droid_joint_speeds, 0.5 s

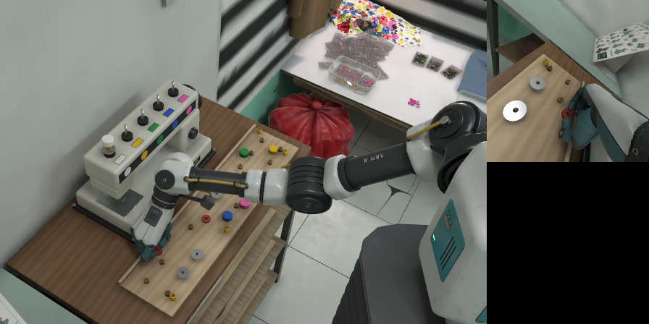R joints 39 13 47 46 -73 -74, 564 -263 9, 0 0 -100, 53 85 0, 8, tips 18 29 106, 18 62 107, 6 44 72, -10 40 64, -21 39 58. Torso joints 390. Base. Camera 439 495 1207, -5 -66 -75, -100 0 7

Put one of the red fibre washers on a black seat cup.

[-0.06, 0.01, 0.20, -0.01, -0.10, 0.11, 1.00, 0.000, 0.000, 0.000, 0.001, -0.002, 0.001, 0.000, 0.000, -0.009, 0.000, 0.000, -0.008, 0.000, 0.000, -0.007, 0.000, 0.000, 0.000, 0.000]
